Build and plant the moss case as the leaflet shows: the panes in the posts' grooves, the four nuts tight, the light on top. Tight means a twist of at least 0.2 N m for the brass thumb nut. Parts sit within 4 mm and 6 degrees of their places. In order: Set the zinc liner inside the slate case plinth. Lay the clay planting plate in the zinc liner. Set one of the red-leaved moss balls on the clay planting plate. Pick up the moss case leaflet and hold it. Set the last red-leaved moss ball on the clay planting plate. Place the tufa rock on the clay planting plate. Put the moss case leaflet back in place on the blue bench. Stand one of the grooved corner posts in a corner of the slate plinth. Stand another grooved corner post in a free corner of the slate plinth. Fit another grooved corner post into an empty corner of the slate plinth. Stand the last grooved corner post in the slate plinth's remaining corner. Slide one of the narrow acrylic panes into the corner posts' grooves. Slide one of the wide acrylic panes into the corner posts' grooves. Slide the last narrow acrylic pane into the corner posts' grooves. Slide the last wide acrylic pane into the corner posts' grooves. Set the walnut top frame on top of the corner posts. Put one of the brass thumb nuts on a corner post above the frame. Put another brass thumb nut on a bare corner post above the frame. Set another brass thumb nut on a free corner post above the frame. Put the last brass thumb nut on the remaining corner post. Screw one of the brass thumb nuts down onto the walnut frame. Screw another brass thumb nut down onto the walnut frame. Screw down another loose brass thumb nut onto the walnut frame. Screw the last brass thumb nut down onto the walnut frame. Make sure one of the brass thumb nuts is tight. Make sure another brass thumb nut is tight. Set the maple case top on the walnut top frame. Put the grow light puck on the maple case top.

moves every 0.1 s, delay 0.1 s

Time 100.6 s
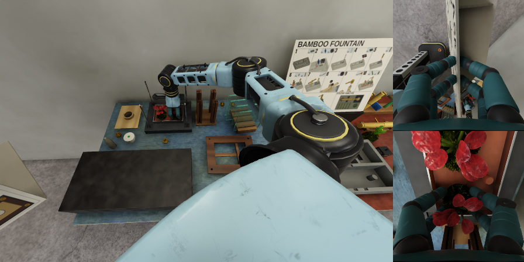C557 R473646373500600500498500600036t519474630i519526631m481527631r481473631e538567340 L356532238500600500435500576000t519504630i519490630m481491630r481505630e396512182 E459557

R502492499500499500500t500489500i500512500m500511500
R501493499
R501494500
R501495500
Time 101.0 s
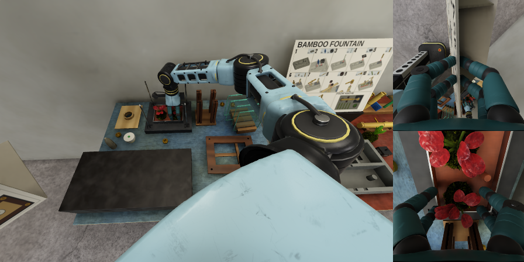C557 R473644373500600500497500600066t519459631i519541631m481541631r481458631e539566340 L356533238500600500435500576000t519504630i519490630m481491630r481505630e396512182 E459557

R501495499t500499500
R501492499
R501488499
R501482499
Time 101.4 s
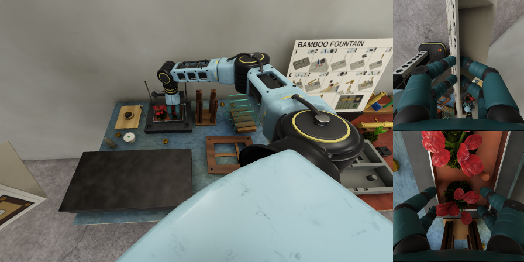C557 R473642373500600500497500600067t519458631i519541631m481541631r481458631e539565340 L356533238500600500435500576000t519504630i519490630m481491630r481505630e396512182 E459557

R501479499
R502477500
R501478500
R501484499
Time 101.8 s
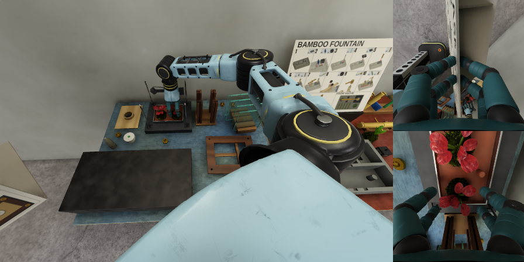C557 R473636373500600500497500600067t519458631i519541631m481541631r481458631e541563341 L356533238500600500435500576000t519504630i519490630m481491630r481505630e396512182 E459557

hold
hold
R502499500
hold
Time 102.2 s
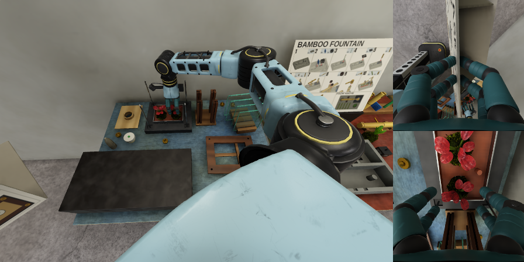C557 R473632373500600500497500600067t519458631i519541631m481541631r481458631e541561341 L356533238500600500435500576000t519504630i519490630m481491630r481505630e396512182 E459557

hold
hold
R501488497t500507500i500494500m500494500r500506500
R499478492500499500500t500513500i500488500m500488500r500512500
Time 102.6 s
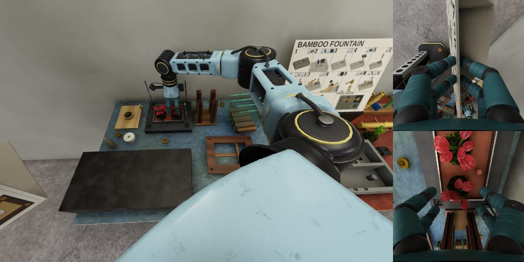C557 R473632373500600500497500600067t519458631i519541631m481541631r481458631e541561341 L356533238500600500435500576000t519504630i519490630m481491630r481505630e396512182 E459557

R493472476500496500500r500512500
R487475458500492500500t500503500i500495500m500495500r500505500
R482483442500489500500t500502500i500496500m500496500r500504500e497493501
R478492433500487500500t500503500i500496500m500496500r500504500e490495501
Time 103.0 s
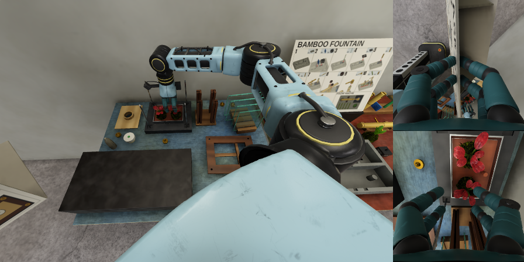C557 R470624364500600500491500600046t519469631i519531631m481531631r481468631e543559341 L356533238500600500435500576000t519504630i519490630m481491630r481505630e396512182 E459557

R471497431500485500500t500507499i500491498m500491498r500509498e478498500
R463500434499484500500t500502500i500497500m500497500r500503500
R450503448499484500500t500498500i500502500m500502500r500499500
R440508463499485500500t500497501
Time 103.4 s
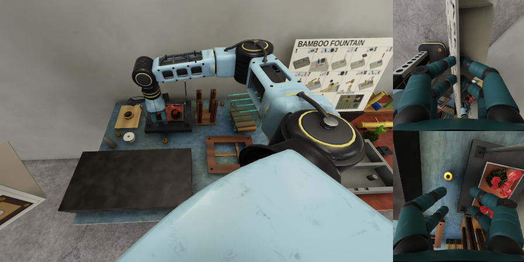C557 R460623344500600501475499597036t519474630i519526630m481526630r481474630e538557342 L356532238500600500435500576000t519504630i519490630m481491630r481505630e396512182 E459557

R435512477499486500500
R437514485500488501500
R447513490500490501500
R460510493501493501500
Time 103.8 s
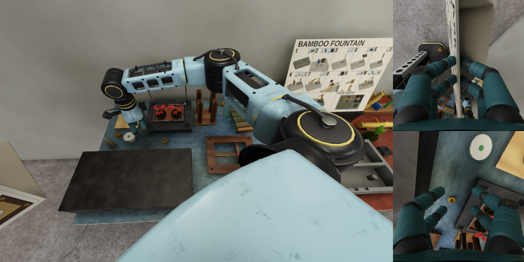C557 R439626336501600500461501592042t519471631i519529631m481529631r481472631e518561337 L356532238500600500435500576000t519504630i519490630m481491630r481505630e397512182 E459557

R476506497
R489503499501498502500
hold
hold
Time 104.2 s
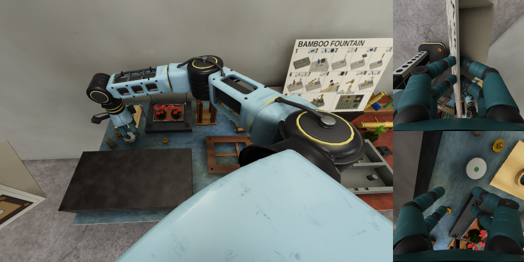C557 R431629335501600500456500590042t519471631i519529631m481529631r481471631e507562332 L356532238500600500435500576000t519504630i519490630m481491630r481505630e397512182 E459557

hold
R502499500500500500500
B503503500
B510513500
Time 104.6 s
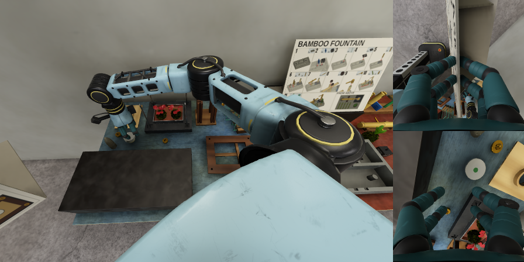C557 R431629335500600500456499590042t519471631i519529631m481529631r481471631e507562332 L356532238500600500435500576000t519504630i519490630m481491630r481505630e396512182 E459557

R501500500 B520525500
B529535500
B532539500
B531538500
